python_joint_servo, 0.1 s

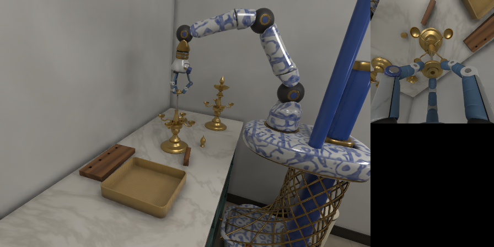R joints -9 27 8 82 -6 68 3, 562 122 315, 6 -1 -100, 97 25 5, 38, tips 0 -27 146, 23 14 146, -23 14 146. Torso joints 575. Base. Camera 203 1038 555, 30 -87 -39, -93 -35 7
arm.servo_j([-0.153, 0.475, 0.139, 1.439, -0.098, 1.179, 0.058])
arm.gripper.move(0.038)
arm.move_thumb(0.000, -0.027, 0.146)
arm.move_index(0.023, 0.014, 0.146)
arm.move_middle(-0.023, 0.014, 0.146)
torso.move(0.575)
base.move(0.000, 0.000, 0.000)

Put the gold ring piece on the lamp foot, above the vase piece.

arm.servo_j([-0.154, 0.477, 0.139, 1.448, -0.098, 1.167, 0.059])
arm.gripper.move(0.023)
arm.move_thumb(0.000, -0.002, 0.133)
arm.move_index(-0.008, -0.006, 0.126)
arm.move_middle(0.009, -0.004, 0.126)
